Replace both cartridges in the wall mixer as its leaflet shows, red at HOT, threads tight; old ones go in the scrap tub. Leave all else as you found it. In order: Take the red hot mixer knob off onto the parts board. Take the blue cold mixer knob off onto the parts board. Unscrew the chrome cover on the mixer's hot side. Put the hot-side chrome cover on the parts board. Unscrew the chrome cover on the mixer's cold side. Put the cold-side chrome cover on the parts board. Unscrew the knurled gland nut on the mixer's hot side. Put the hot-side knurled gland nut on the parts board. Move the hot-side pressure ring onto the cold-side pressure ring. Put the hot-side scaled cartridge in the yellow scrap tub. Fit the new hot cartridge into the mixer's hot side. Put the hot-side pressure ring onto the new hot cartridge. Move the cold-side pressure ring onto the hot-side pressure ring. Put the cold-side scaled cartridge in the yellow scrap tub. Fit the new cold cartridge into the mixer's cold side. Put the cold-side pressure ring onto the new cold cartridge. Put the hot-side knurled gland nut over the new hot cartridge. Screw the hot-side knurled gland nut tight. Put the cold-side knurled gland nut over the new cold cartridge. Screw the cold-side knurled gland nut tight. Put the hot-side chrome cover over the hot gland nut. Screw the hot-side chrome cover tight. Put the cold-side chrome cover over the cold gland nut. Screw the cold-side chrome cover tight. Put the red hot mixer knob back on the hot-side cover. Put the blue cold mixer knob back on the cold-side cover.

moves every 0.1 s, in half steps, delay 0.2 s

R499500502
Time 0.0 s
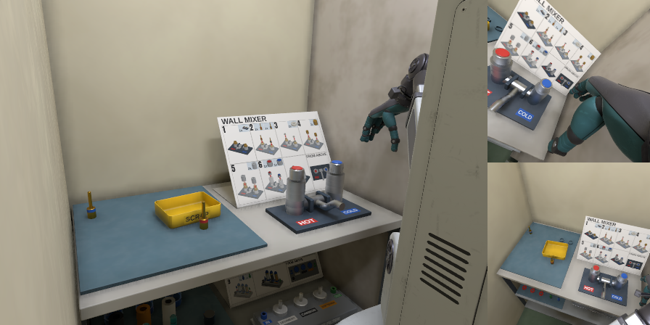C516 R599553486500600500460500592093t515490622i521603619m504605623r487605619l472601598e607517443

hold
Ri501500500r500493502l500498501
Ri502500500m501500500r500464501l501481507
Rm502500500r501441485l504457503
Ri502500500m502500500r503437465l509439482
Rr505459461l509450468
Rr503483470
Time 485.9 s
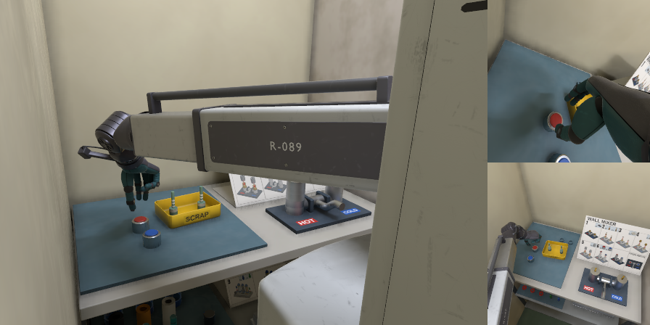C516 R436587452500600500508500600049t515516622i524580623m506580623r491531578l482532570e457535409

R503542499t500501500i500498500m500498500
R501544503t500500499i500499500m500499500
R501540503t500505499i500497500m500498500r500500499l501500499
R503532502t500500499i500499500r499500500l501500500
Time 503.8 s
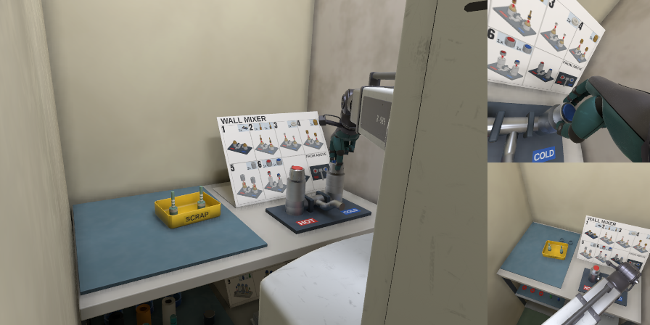C516 R575574500500600500507500600036t516521622i524572623m507573623r492529564l483531556e574523447

R498456499t500496500i500505500m500504500l500500502
R498444492t500494500i500507500m500507500r500500505l500499505
R498434477t499491500i500510500m500510500r499502509l500501506
R497430463t499489500i500512500m500511500l500501510
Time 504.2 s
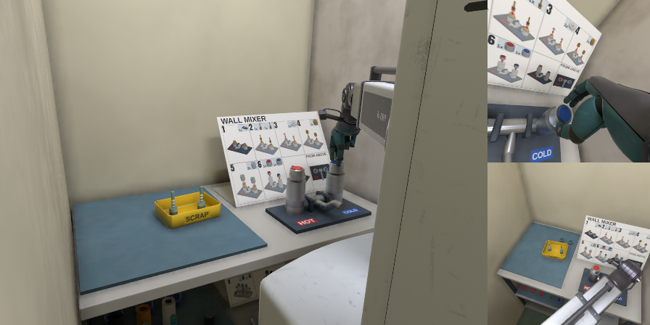C516 R575567499500600500507500600043t516518622i524575623m507576623r492529566l483531557e574516446

R497430456t499491500i500510500m500509500r499501506
R497438458r500501503l499501507
R498454468r500501503l500500503
R499470478l500501502
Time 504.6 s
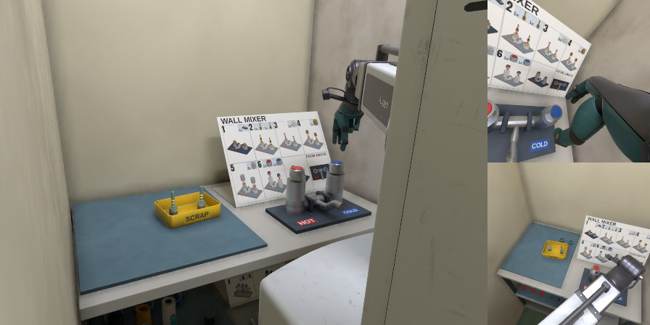C516 R575554492500600500507500600065t515507622i524588623m507587623r492530575l483531566e573507440

R499486490l500501502
hold
hold
hold
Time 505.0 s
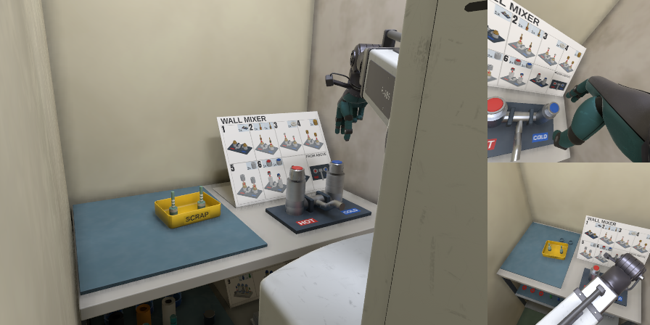C516 R574547487500600500507500600069t515505622i524590623m507590623r492531578l482532570e573501435

R499500502
hold
hold
hold
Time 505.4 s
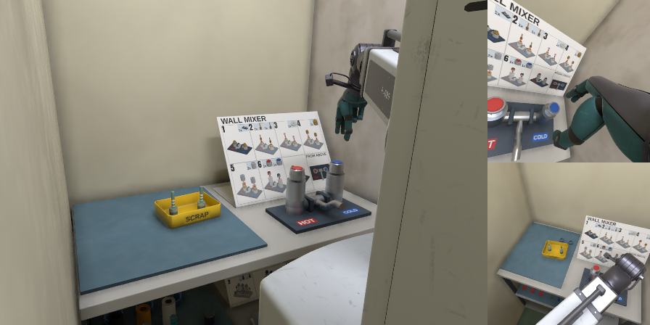C516 R574547487500600500507500600069t515505622i524590623m507590623r492532578l482532570e573501435

hold
hold
hold
hold
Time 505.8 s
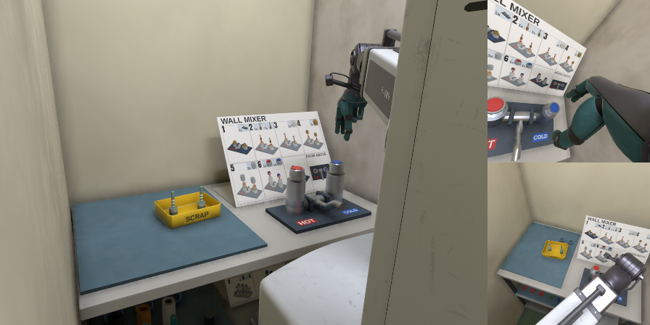C516 R574547487500600500507500600069t515505622i524590623m507590623r492532578l482532570e573501435

done
